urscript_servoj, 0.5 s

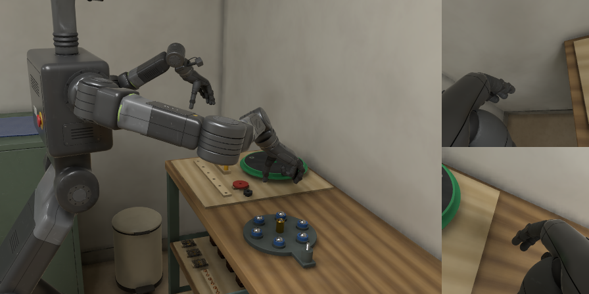R joints 77 54 -89 100 -132 64 -100, 545 -269 87, 2 14 -99, 94 -35 -3, 79, tips 15 0 125, 24 94 125, 6 94 125, -10 40 66, -21 39 59. L joints 54 41 -36 105 40 -96 57, 535 253 194, 2 -14 -99, -94 -33 3, 96, tips 15 12 123, 21 -106 124, 4 -106 125, -13 -107 122, -28 -104 102. Torso joints 355. Base. Camera -252 -1316 668, 46 82 -35, 88 -48 3
servoj([1.3430, 0.9405, -1.5480, 1.7378, -2.3097, 1.1138, -1.7508]) # right
rq_move(44) # right
set_thumb([0.015, 0.000, 0.125]) # right
set_index([0.024, 0.094, 0.125]) # right
set_middle([0.006, 0.094, 0.125]) # right
set_ring([-0.010, 0.040, 0.066]) # right
set_little([-0.021, 0.039, 0.059]) # right
servoj([0.9400, 0.7212, -0.6262, 1.8294, 0.6938, -1.6837, 0.9873]) # left
rq_move(0) # left
set_thumb([0.015, 0.012, 0.123]) # left
set_index([0.021, -0.106, 0.124]) # left
set_middle([0.004, -0.106, 0.125]) # left
set_ring([-0.013, -0.107, 0.122]) # left
set_little([-0.028, -0.104, 0.102]) # left
set_torso([0.355])
set_base([0.000, 0.000, 0.0000])

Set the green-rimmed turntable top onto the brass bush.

servoj([1.3269, 0.6662, -1.5128, 1.2923, -2.1214, 0.8396, -2.0865]) # right
rq_move(43) # right
set_index([0.024, 0.095, 0.125]) # right
servoj([0.9852, 0.4622, -0.7161, 1.5128, 0.6155, -1.4384, 0.8906]) # left
set_base([0.000, 0.000, 0.0003])
